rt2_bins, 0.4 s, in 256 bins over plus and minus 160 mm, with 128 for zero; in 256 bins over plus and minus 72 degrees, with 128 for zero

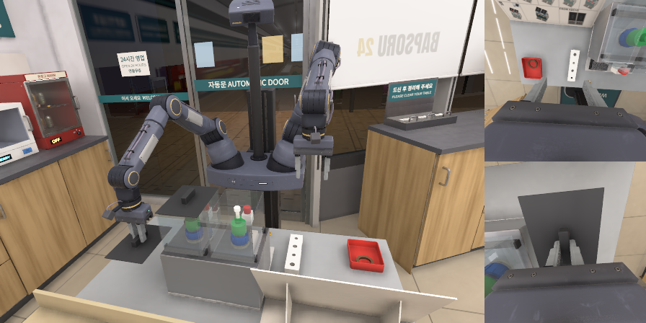R 623 -274 918, 0 0 -100, 0 -100 0, 17. L 456 275 1101, 0 -1 -100, -1 -100 1, 72. Base. Camera 1234 289 1460, -89 -27 -37, -26 96 -7

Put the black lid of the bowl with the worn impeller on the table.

0 129 120 54 128 128 128 254 128 128 128 128 128 128 88 128 128 128
